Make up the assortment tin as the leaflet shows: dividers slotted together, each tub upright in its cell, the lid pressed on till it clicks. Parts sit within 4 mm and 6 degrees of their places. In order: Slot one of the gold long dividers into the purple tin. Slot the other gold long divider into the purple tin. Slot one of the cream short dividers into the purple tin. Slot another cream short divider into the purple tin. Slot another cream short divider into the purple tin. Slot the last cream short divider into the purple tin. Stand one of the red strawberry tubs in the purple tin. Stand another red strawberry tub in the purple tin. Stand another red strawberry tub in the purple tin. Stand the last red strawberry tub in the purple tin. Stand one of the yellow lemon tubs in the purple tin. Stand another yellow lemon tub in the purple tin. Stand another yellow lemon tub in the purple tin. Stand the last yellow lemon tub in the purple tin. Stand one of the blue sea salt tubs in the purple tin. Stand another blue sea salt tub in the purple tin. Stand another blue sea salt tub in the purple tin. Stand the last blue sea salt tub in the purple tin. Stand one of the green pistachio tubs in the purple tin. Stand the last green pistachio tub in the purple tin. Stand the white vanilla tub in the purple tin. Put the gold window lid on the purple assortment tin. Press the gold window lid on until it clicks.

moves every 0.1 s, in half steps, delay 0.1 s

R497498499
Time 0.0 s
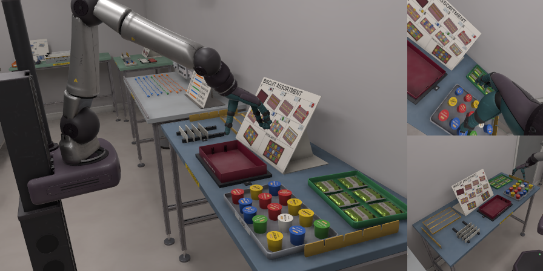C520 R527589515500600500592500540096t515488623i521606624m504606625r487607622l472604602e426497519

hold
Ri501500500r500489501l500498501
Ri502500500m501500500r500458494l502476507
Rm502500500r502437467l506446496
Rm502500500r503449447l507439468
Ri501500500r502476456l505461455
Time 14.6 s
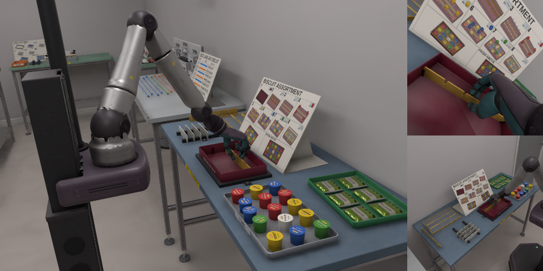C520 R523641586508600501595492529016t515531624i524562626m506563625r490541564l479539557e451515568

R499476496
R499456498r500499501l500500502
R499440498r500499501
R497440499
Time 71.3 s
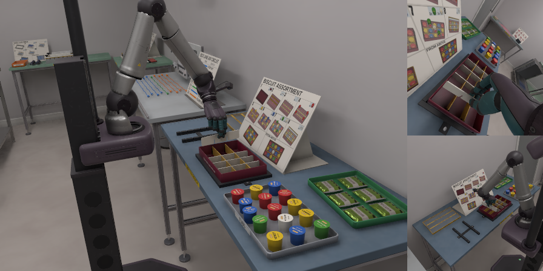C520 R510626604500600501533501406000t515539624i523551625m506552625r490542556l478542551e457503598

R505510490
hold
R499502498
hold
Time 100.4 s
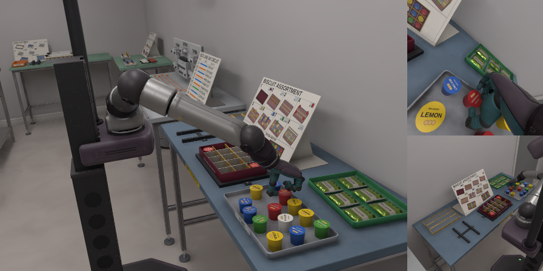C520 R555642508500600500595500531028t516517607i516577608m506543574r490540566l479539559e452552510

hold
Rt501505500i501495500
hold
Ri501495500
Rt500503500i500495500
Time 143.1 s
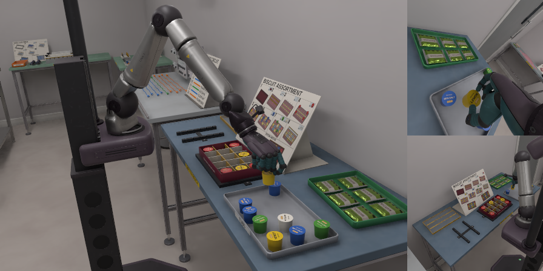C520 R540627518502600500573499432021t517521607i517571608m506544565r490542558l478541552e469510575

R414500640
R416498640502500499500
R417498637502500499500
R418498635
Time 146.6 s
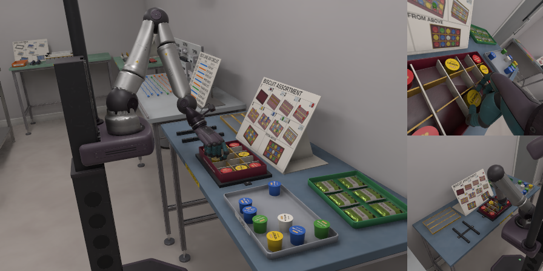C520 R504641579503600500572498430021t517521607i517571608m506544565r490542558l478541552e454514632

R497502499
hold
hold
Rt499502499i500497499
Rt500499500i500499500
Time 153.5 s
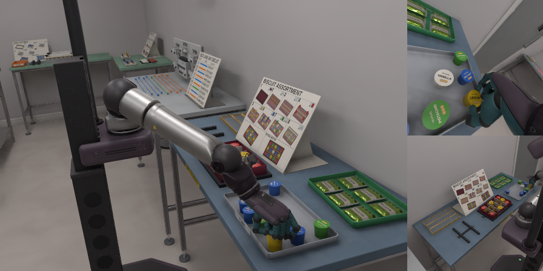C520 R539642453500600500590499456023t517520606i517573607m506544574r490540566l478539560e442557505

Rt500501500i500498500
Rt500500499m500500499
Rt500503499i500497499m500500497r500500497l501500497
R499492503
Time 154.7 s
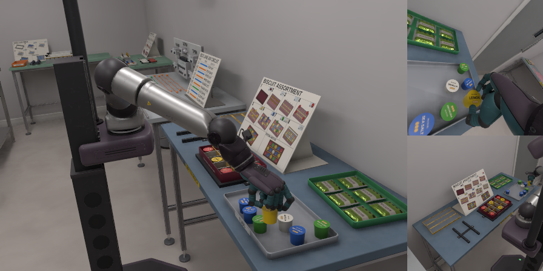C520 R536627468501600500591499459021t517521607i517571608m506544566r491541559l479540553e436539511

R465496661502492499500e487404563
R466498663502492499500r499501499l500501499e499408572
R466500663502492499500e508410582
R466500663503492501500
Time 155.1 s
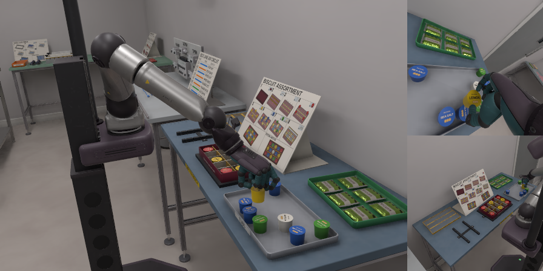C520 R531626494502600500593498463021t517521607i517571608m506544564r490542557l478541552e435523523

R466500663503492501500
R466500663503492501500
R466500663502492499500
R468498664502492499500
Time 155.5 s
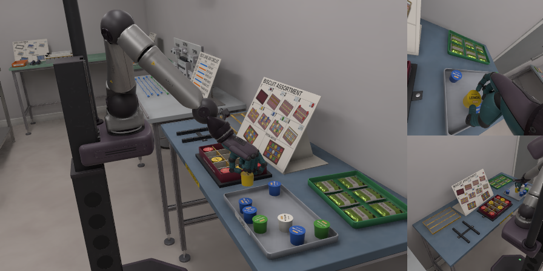C520 R526627520501600501594499467021t517521607i517571608m506544564r490542557l478542552e441510541

R468498663502492499500
R468498663502492499500
R468498658502492499500
R468498658502492499500
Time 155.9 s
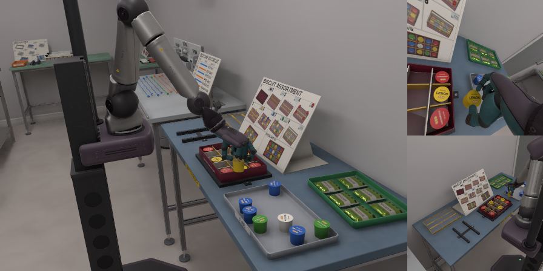C520 R521627545502600502596499471021t517521607i517571608m506544564r490542557l478542552e448501565

R468498658502492499500e495478611
R467498661502490499500e484482598
R467498661502490499500e479486587
R467500661502490499500e475490582
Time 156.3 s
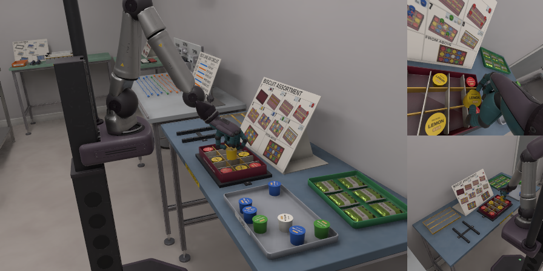C520 R517626567502600503597498475021t517521607i517571608m506544564r490542557l478542552e448499579

R467500661502492499500e473492572
R467502659503492501500e475496565
R466504651503494501500e480498561
R470506632503494501500
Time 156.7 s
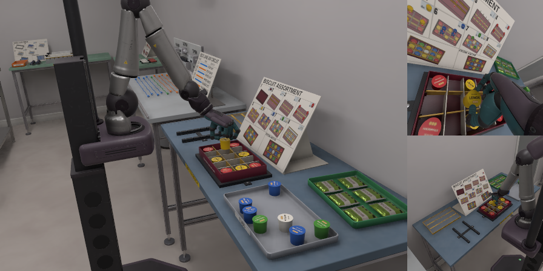C520 R512627596503600503598498480021t517521607i517571608m506544564r490542557l478542552e443497593

R477510601
R485512564
R492512532
R496510512502498499500
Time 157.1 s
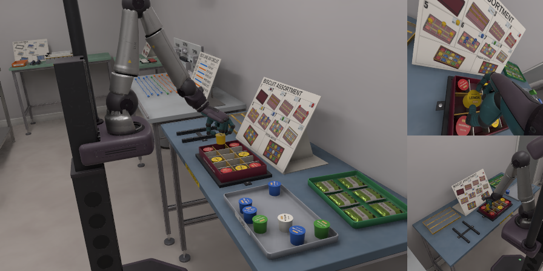C520 R509629609502600504598499482021t517521607i517571608m506544564r490542557l478542552e443498600

hold
hold
R499500498500500500500
hold
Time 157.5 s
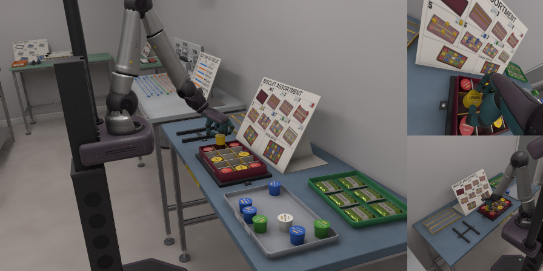C520 R508629610502600504598499483021t517521607i517571608m506544564r490542557l478542552e444498600

hold
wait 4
R499500496
R498500494
hold
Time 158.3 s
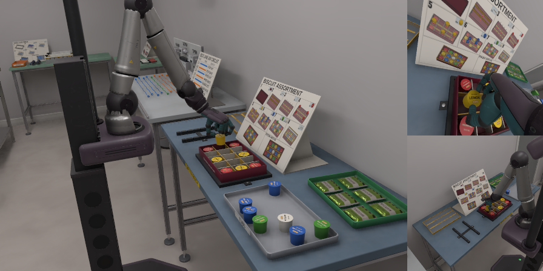C520 R508630609502600504598499483021t517521607i517571608m506544564r490542557l478542552e445498600

hold
R499498498
hold
hold
R497508499502500499500
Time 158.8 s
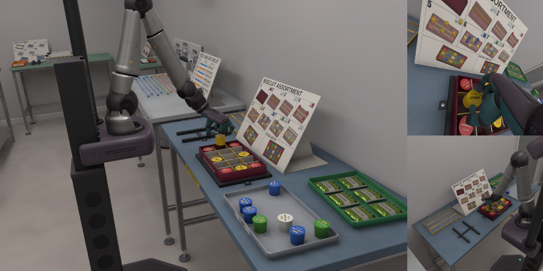C520 R508630609502600504598499482021t517521607i517571608m506544564r490542557l478542552e445498600

R498518501504500499500
R498532501504500499500
R498542501504500499500
R498548501
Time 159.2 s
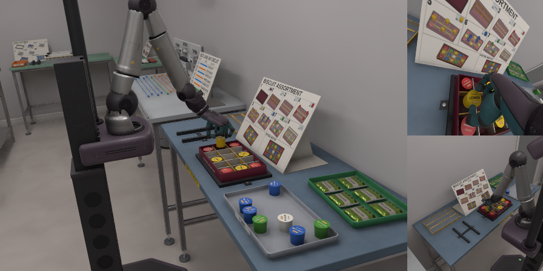C520 R508634609503600506598498482021t517521607i517571608m506544564r490542557l478542552e450500600

R498548501
R497538499
R497528499
hold
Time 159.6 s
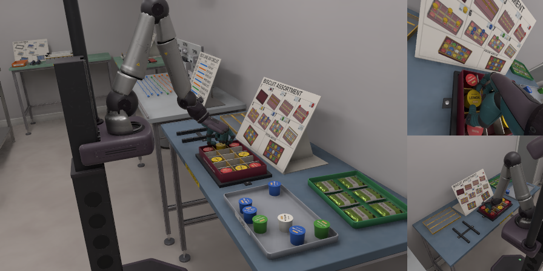C520 R508640610503600506598498482021t517521607i517571608m506544564r490542557l478542552e458504600

hold
hold
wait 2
Rt499502499i500497499
Rt501500500i500499500
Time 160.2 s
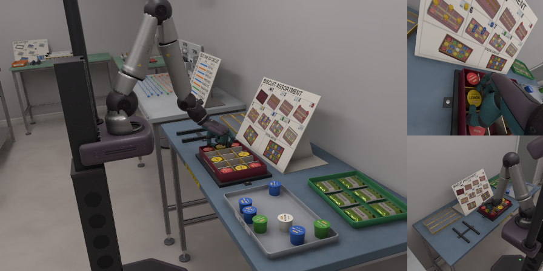C520 R508641610503600506598498482021t517521607i517571608m506544564r490542557l478542552e461505601

R499500498t500498500i500502500
Rt499495500i500505500
hold
hold
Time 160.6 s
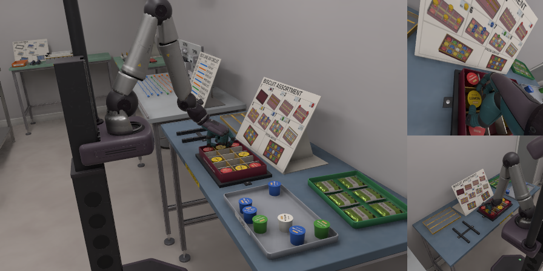C520 R508641610503600506598498482026t516518607i517574608m506544564r490542557l478542552e461505601

R497500499
hold
R497492499
R497480499t501499501
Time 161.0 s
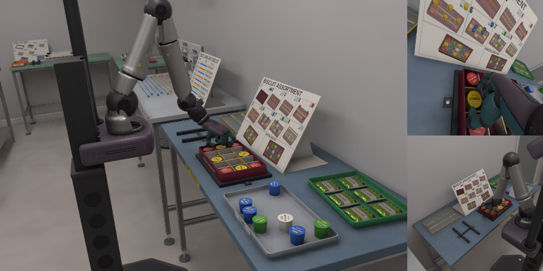C520 R508641610503600506598498482028t516517607i517576608m506544564r490542557l478542552e461505601

R506462485t501499500m500500501
R515446461500504500500t500501500m500499505r500498503l500498504
R531444429498508501500m500500506r500499506l500499503
R546458398498510501500i499500499m500500506l501498505
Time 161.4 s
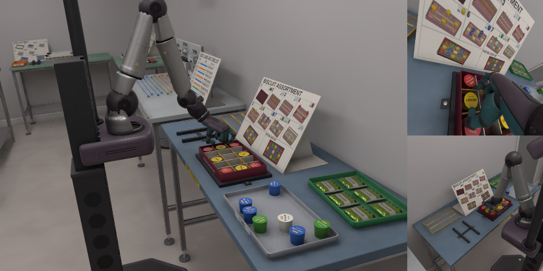C520 R510636607503600506598498482028t516517607i517576608m506543567r490540559l478540554e453501597

R558476375498512501500m500500505r500500504l501499504
R563488361498514501500m500500504
R565496354496514501500r500500502
R565498354496514501500r500500502l500500501
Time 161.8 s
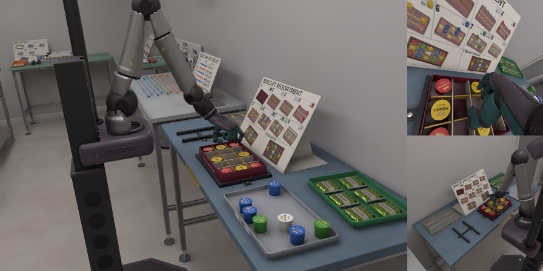C520 R519632588503600505597499475027t516517607i516576607m506543573r490540564l479539558e454501588

R564498352496514501500
R565498354496514501500
R564498352496514501500
R565498354496514501500
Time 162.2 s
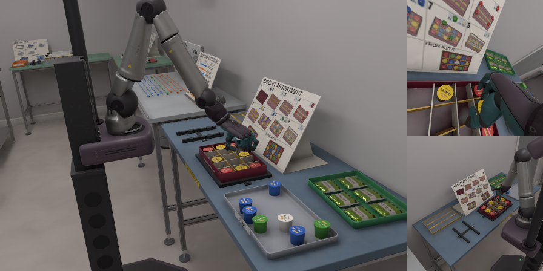C520 R530631565502600503595499468027t516517607i516576607m506544574r490540566l478539559e460504577

R565500354498516501500
R564500356498516501500
R561502361498514501500
R559504367496512501500
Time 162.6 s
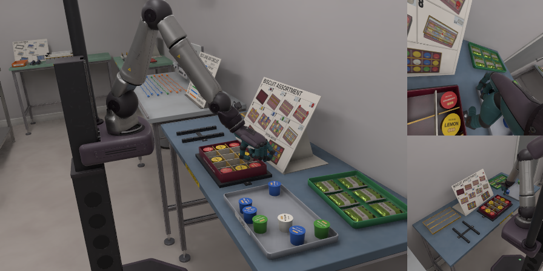C520 R540632542501600502592500460027t516517607i516576607m506544574r490540566l478539559e466509566

R551510386496512501500
R537514416
R521516449
R508512474
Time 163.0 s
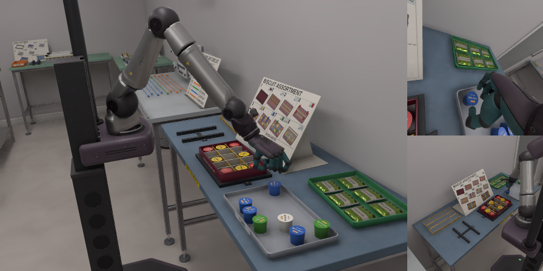C520 R548634525499600501589501455027t516517607i516576607m506544574r490540566l478539559e471515559

R501508489
R499504498
hold
hold
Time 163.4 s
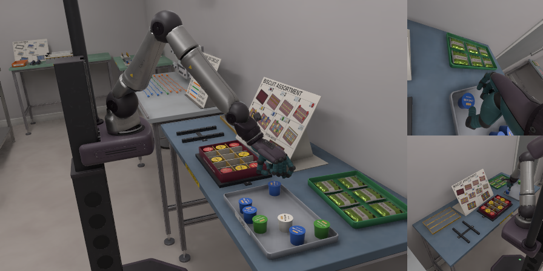C520 R549635522500600500589500455027t516517607i516576607m506544574r490540566l478539559e472516558

hold
hold
R498498501
hold
R499498503
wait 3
R496498501
hold
hold
R498504501t500499500i500501500
R498514501499502498500
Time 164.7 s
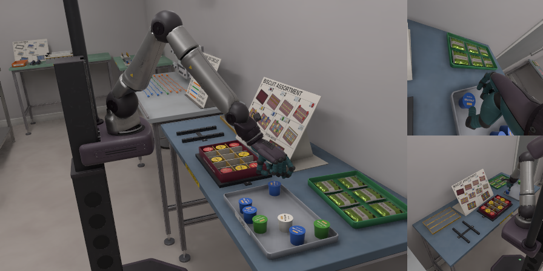C520 R549635523500600500589500455027t516517607i516576607m506544574r490540566l478539559e472516558

R496526501i500501500
R496534501
R496532501
R498524501
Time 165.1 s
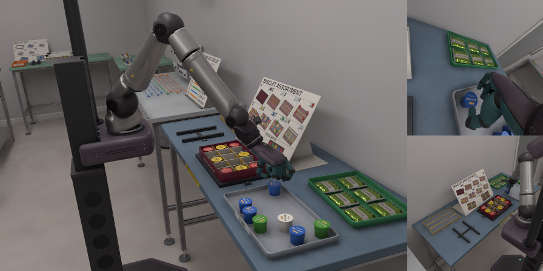C520 R549639523500600500589500454029t516517607i516577607m506544574r490540566l478539559e474519557

R498514501
hold
hold
hold
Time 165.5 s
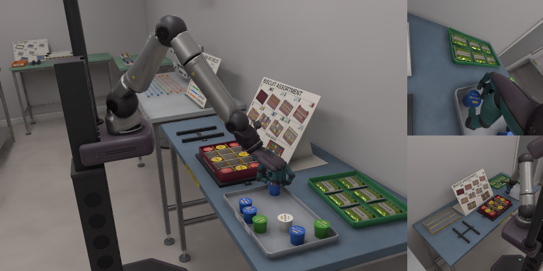C520 R549642523501600500589500454029t516517607i516577607m506544574r490540566l478539559e475520556

Rt501506499i501495500
hold
Ri500495500
Ri500495500
Rt499497500i500499500
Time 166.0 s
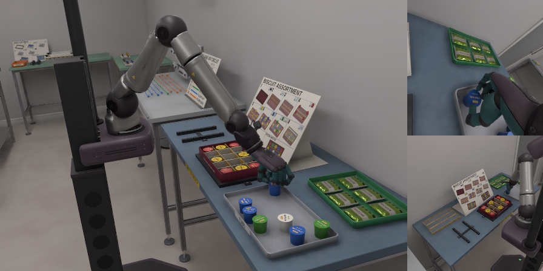C520 R549642523501600500589499454021t517522606i517572607m506544574r490540566l478539559e475520556

Rt499500499i500498499m500500499r500500499l501500499
R498496501t500502499i501498499m500500497r500500497l501500497
R498484501t500503499i500497499
R496466501m500500497r500500497
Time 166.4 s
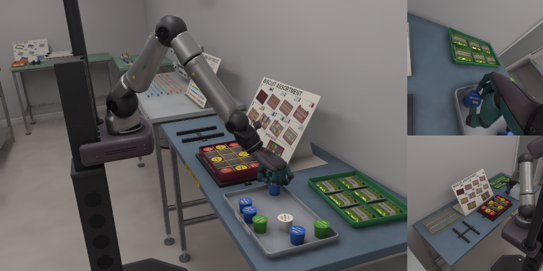C520 R549642523501600500589499454022t516521606i517572607m506544572r490540564l479539557e475520556

R496438506t500501500m500500497r500500497l500501498
R492418520500502500500m500500497
R482420554500508500500r500501498
R470440592502516499500
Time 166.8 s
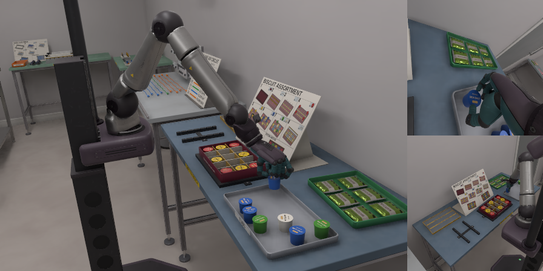C520 R549635524501600500589499454021t517521607i517572607m506544569r490540561l479540555e472516560

R463464622501520497500
R460480632501522497500
R458490634501522497500t499502499
R458496634503522497500m500500499r500501499l500500499
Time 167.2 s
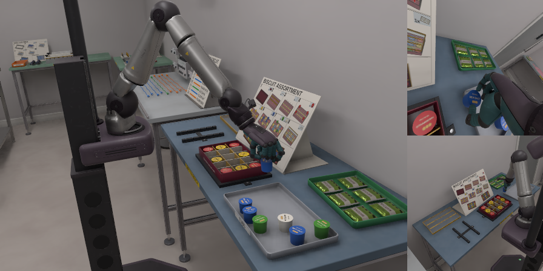C520 R543627543502600501583499445021t517521607i517571607m506544568r490541560l479540555e469508588

R458500634503522497500t500503499i501495499m500500498
R458502634504522499500r500501498l500501498
R463504622502520499500m500501498
R473508596501516497500
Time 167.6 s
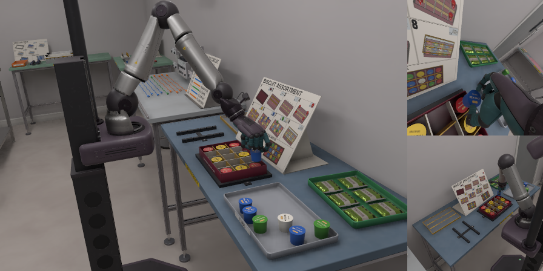C520 R537627564503600502576499435021t517521607i517571608m506544566r490542559l478541553e463511615

R481510563499510498500r500501499
R489512531t499503499m500500499
R496510512t499502499i500496499m500499500
Rm500499502r500499501l501499501
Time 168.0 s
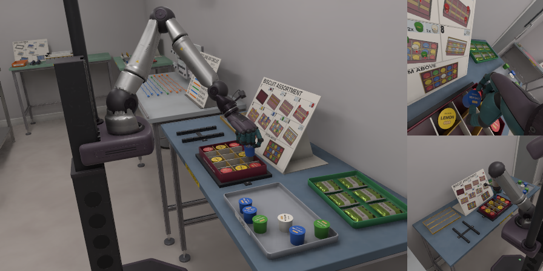C520 R534629574504600502572498430022t517521607i517571608m506545565r490543558l478541553e460514626

Rr500499502
Rm500500502l500499502
hold
hold
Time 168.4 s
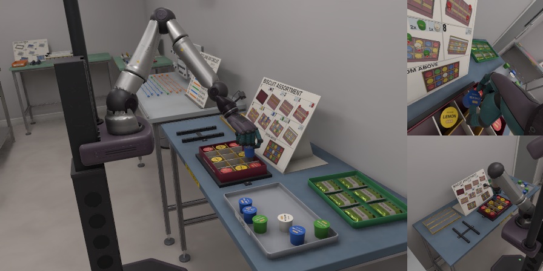C520 R534629574504600502572498430021t516521607i517571608m506544567r490542560l478540554e461515627

hold
hold
R499500496
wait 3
R497510499502500499500
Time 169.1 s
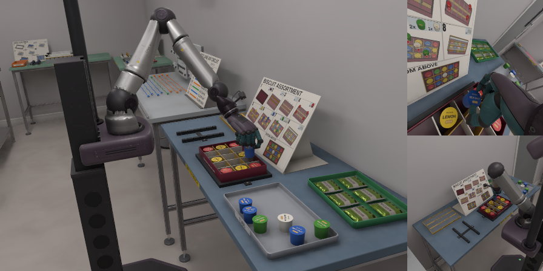C520 R534630574504600502572498431021t516521607i517571608m506544567r490542560l478540555e461515626

R498520501504500501500
R497534499
R499542498
R499546498502500499500
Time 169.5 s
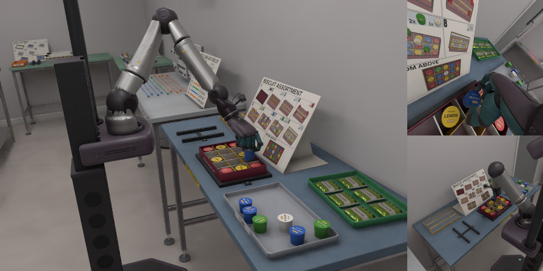C520 R534633574504600504572500431021t516521607i517571608m506544567r490542560l478540555e463515625

R497546499
R497538499
R497528499
R497516499
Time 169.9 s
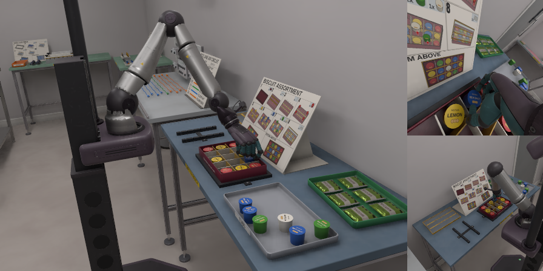C520 R534641574504600504572500431021t516521607i517571608m506544567r490542560l478540555e470518622

hold
hold
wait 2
Rt500501499i501498499
Rt500501500i500499500
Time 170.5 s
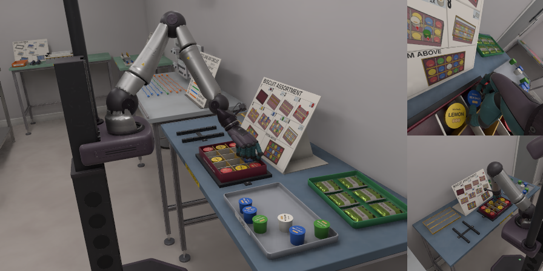C520 R534642574504600504572500431021t516521607i517571608m506544567r490542560l478540555e470519622

Rt500498500i500502500
Rt498496500i499504500
Rt499496500
Rt500498500
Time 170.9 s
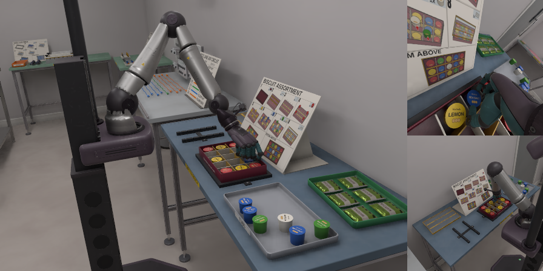C520 R534642574504600504572500431026t515518607i516574608m506544567r490542560l478540555e470519622

Ri500502500
hold
R499492498
R499476498t501499500
R498458482m500500501r500500501
R492444452500498500500t500501500m500500504r500499503l500500502
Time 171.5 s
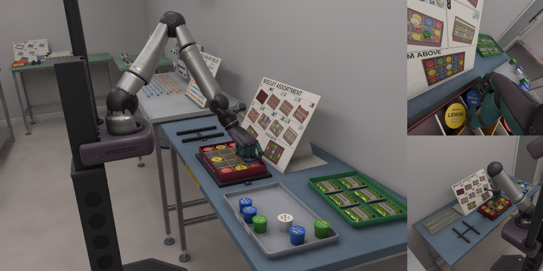C520 R534640574504600504572500431028t516517607i516576608m506544567r490542560l478540555e468517622

R487446411498496501500t500501500m500500505r500499504l501499504
R482462377498494501500m500500505r500498503
R480478357498492501500r500500502
R478490347499490503500r500500502l500500501
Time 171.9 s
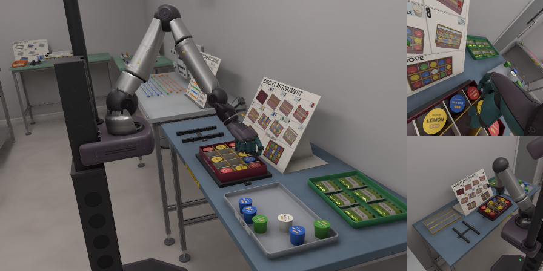C520 R532633561503600503574500432027t516518607i516576608m506544573r490540564l479539558e467510605

R478494345498490501500m500500501l500500501
R478496345496490501500
R478496345496490501500
R477496341496490501500r500500501
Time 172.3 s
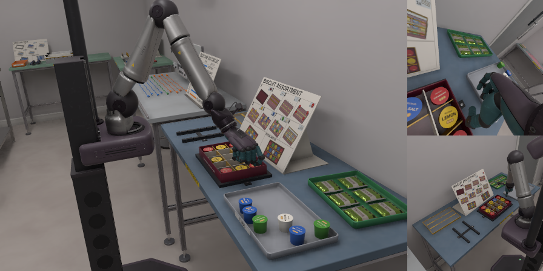C520 R529632537502600502577500437027t516518607i516576608m506544574r490540565l479539559e466507577

R475498337498490501500
R476500339498490501500
R477504348498492501500
R478510379498494501500
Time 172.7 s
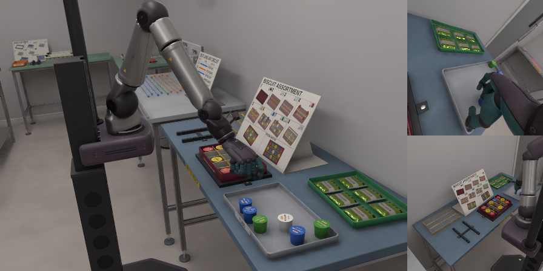C520 R526632512500600501581500441027t516518607i516576608m506544574r490540566l479539559e458510552

R484514415
R491514453
R495512478
hold
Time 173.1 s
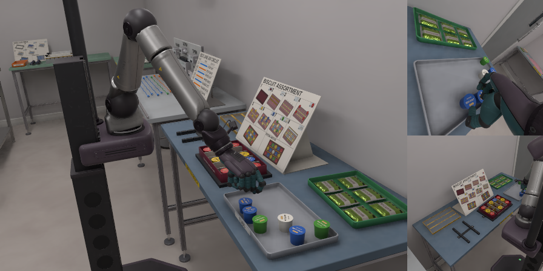C520 R524634498500600501582500443027t516518607i516576608m506544574r490540566l479539559e454514542

hold
R498500501
hold
hold
hold
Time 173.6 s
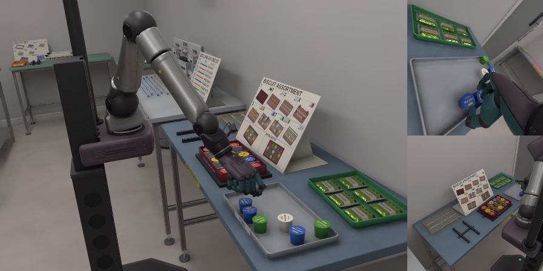C520 R524635498500600500582500443027t516518607i516576608m506544574r490540566l479539559e454514541

hold
R497498505
hold
hold
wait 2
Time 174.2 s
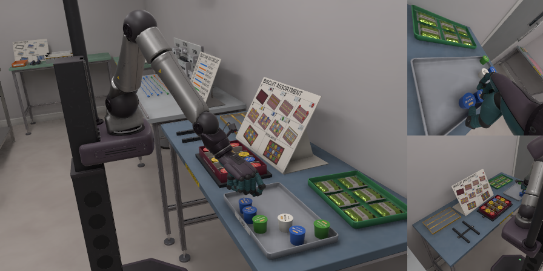C520 R524635498500600500582500443027t516518607i516576608m506544574r490540566l479539559e454514542

R498506501498498501500t500498500i500501499
R498514501
R498526501i500501500
R499534503
R499534503
